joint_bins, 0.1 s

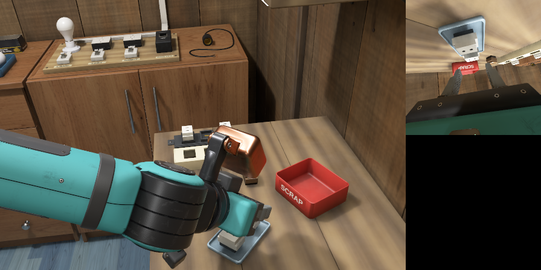R joints 41 -20 137 63 39 -88, 500 -219 862, 78 6 -62, -7 100 0, 55. Camera 137 -481 1290, 60 58 -55, 66 -75 -6

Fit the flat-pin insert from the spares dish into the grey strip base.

128 129 130 132 127 123 127
